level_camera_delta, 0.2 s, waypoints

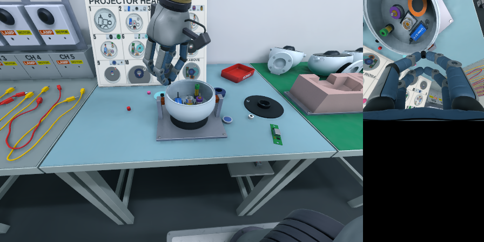R -45 169 359, -21 96 17, -64 0 -77, 7, tips 18 -11 147, 18 12 147, -18 7 145, -18 -7 145. Base. Head -4 43. Camera 1071, 0 68 73, 100 0 0

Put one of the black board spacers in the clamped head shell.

R516509521500500500493t500505498i500494498m500498499r500502499 B500500500 E499500
